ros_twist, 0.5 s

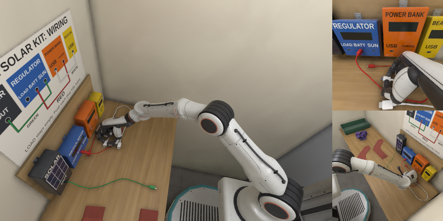R 794 -202 0, 13 55 -83, 98 -21 2, 3, tips 25 48 154, 26 83 156, 9 63 90, -14 58 81, -31 59 73. Camera 530 238 892, -2 -66 -75, -97 -15 16

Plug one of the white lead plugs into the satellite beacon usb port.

twist: {linear: {x: -0.017, y: 0.000, z: 0.031}, angular: {x: 0.00, y: 0.00, z: -0.02}}
gripper: {position: 0.000}
thumb: {thumb_x: 0.000, thumb_y: -0.002, thumb_z: 0.002}
index: {index_x: 0.000, index_y: 0.003, index_z: 0.003}
middle: {middle_x: 0.000, middle_y: 0.001, middle_z: 0.001}
ring: {ring_x: 0.001, ring_y: 0.005, ring_z: -0.001}
little: {little_x: 0.000, little_y: 0.001, little_z: 0.001}
